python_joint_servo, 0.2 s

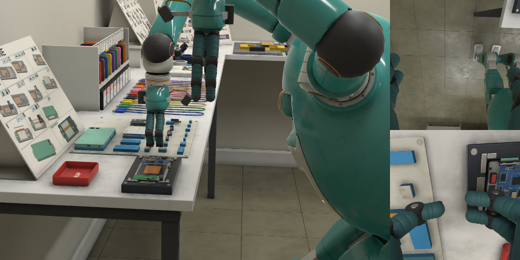R joints 146 43 -116 106 -66 57 168, 464 -27 802, 1 0 -100, -1 100 0, 22, tips 0 -20 129, 12 19 130, -12 19 131. L joints 133 118 -64 122 -55 115 -47, 321 382 1038, 0 0 -100, 0 -100 0, 126, tips 0 75 145, 12 -74 147, -12 -74 147. Torso joints 339. Base. Camera 249 1468 1251, 8 -96 -26, -100 -9 2
right.servo_j([2.554, 0.752, -2.028, 1.849, -1.160, 0.988, 2.926])
right.gripper.move(0.022)
right.move_thumb(0.000, -0.020, 0.129)
right.move_index(0.012, 0.019, 0.130)
right.move_middle(-0.012, 0.019, 0.131)
left.servo_j([2.316, 2.052, -1.111, 2.127, -0.965, 2.000, -0.824])
left.gripper.move(0.126)
left.move_thumb(0.000, 0.075, 0.145)
left.move_index(0.012, -0.074, 0.147)
left.move_middle(-0.012, -0.074, 0.147)
torso.move(0.339)
base.move(0.000, 0.000, 0.000)

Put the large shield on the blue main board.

right.servo_j([2.559, 0.879, -2.102, 1.951, -1.215, 0.950, 2.889])
right.move_middle(-0.012, 0.019, 0.130)
left.servo_j([2.318, 2.051, -1.107, 2.124, -0.964, 2.005, -0.824])
torso.move(0.337)
